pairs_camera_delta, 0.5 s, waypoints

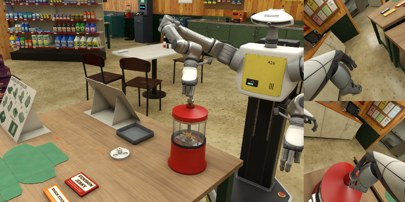R 181 -8 1206, 0 93 37, -25 36 -90, 14, tips 15 30 134, 17 72 135, 7 48 68, -11 47 60. L 513 237 994, 0 93 37, 49 -32 81, 56, tips 13 -15 134, 26 -87 135, 7 -87 135, -11 -43 72. Base. Camera 794, 0 -93 -37

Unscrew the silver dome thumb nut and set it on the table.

R: position x=+0 y=+2 z=+0 rotation rx=+0.2 ry=+31.5 rz=+12.7 grip=+3 thumb thumb_x=+0 thumb_y=-3 thumb_z=+0 index index_x=+0 index_y=+3 index_z=+0 middle middle_x=+0 middle_y=+0 middle_z=+0 ring ring_x=+0 ring_y=+0 ring_z=+0 | L: position x=+0 y=+0 z=+0 rotation rx=+0.2 ry=+0.6 rz=+0.3 grip=+1 thumb thumb_x=+0 thumb_y=+0 thumb_z=+0 middle middle_x=-1 middle_y=+0 middle_z=+0 ring ring_x=+0 ring_y=-1 ring_z=+0 | base forward=+0 left=+0 turn_left=+0.0
